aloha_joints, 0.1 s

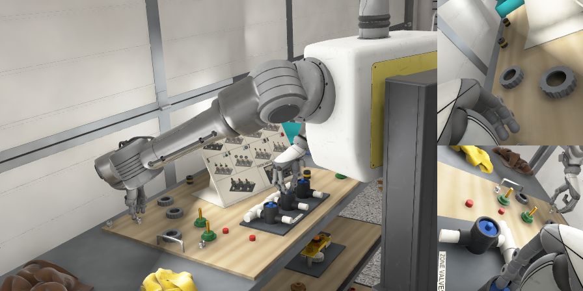R joints 24 40 -43 117 57 -66 -18, 512 -111 88, 0 0 -100, 26 96 0, 4, tips 17 38 134, 26 59 135, 7 59 136, -11 46 61. L joints 47 45 -52 62 87 -44 -34, 751 333 52, 0 0 -100, -71 70 0, 32, tips 15 -27 134, 26 -75 135, 6 -75 135, -11 -43 71. Torso joints 839. Base. Camera -700 833 741, 83 -47 -30, -52 -85 -7
[0.818, 0.781, -0.903, 1.090, 1.515, -0.775, -0.587, 0.31, 0.015, -0.027, 0.134, 0.026, -0.075, 0.135, 0.006, -0.075, 0.135, -0.011, -0.043, 0.071, 0.422, 0.695, -0.752, 2.047, 0.999, -1.152, -0.307, 0.04, 0.017, 0.038, 0.134, 0.026, 0.059, 0.135, 0.007, 0.059, 0.136, -0.011, 0.046, 0.061, 0.839, 0.000, 0.000, 0.000]

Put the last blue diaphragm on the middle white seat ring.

[0.814, 0.750, -0.898, 1.037, 1.525, -0.765, -0.631, 0.25, 0.015, -0.030, 0.134, 0.026, -0.071, 0.135, 0.006, -0.071, 0.135, -0.011, -0.044, 0.071, 0.420, 0.693, -0.751, 2.049, 0.990, -1.154, -0.296, 0.06, 0.017, 0.036, 0.134, 0.026, 0.060, 0.135, 0.007, 0.061, 0.136, -0.011, 0.046, 0.061, 0.839, 0.000, 0.000, 0.000]
